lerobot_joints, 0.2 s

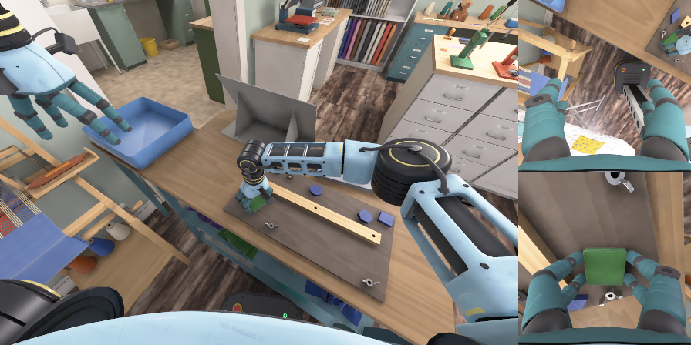R joints 84 3 -106 79 -93 73 125, 437 57 24, 0 -1 -100, -68 73 -1, 54, tips 18 -34 131, 19 36 131, -19 35 131, -19 -35 131. L joints 154 75 -120 109 115 -115 126, 362 361 363, 0 0 -100, 0 -100 0, 112, tips 19 66 131, 19 -66 131, -19 -66 131, -19 66 131. Torso joints 700. Base. Camera 129 10 574, 62 6 -78, 11 -99 0
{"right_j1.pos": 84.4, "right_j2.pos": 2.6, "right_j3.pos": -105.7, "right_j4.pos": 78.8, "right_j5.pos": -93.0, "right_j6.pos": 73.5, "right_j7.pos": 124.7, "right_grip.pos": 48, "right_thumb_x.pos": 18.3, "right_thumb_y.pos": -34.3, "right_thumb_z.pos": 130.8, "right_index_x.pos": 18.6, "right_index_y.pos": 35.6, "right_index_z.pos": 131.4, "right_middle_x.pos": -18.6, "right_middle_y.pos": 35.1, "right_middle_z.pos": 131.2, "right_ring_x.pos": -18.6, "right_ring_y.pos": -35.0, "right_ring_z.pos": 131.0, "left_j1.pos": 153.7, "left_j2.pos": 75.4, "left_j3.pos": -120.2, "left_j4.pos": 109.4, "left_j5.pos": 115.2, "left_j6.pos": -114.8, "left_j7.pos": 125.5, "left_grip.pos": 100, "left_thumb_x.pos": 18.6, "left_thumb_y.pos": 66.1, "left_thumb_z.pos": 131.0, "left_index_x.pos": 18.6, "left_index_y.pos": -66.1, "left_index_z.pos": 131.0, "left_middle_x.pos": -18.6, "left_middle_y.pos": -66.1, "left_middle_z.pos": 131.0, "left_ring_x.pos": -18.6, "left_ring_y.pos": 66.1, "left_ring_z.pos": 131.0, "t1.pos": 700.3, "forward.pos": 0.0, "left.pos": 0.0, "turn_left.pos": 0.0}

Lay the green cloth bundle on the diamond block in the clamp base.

{"right_j1.pos": 84.5, "right_j2.pos": 2.6, "right_j3.pos": -105.6, "right_j4.pos": 79.0, "right_j5.pos": -92.9, "right_j6.pos": 73.5, "right_j7.pos": 124.7, "right_grip.pos": 32, "right_thumb_x.pos": 18.3, "right_thumb_y.pos": -15.5, "right_thumb_z.pos": 126.7, "right_index_x.pos": 18.6, "right_index_y.pos": 7.0, "right_index_z.pos": 123.7, "right_middle_x.pos": -18.6, "right_middle_y.pos": 6.6, "right_middle_z.pos": 123.5, "right_ring_x.pos": -18.6, "right_ring_y.pos": -6.4, "right_ring_z.pos": 123.4, "left_j1.pos": 153.7, "left_j2.pos": 75.4, "left_j3.pos": -120.2, "left_j4.pos": 109.4, "left_j5.pos": 115.2, "left_j6.pos": -114.8, "left_j7.pos": 125.5, "left_grip.pos": 100, "left_thumb_x.pos": 18.6, "left_thumb_y.pos": 66.1, "left_thumb_z.pos": 131.0, "left_index_x.pos": 18.6, "left_index_y.pos": -66.1, "left_index_z.pos": 131.0, "left_middle_x.pos": -18.6, "left_middle_y.pos": -66.1, "left_middle_z.pos": 131.0, "left_ring_x.pos": -18.6, "left_ring_y.pos": 66.1, "left_ring_z.pos": 131.0, "t1.pos": 700.3, "forward.pos": 0.0, "left.pos": 0.0, "turn_left.pos": 0.0}
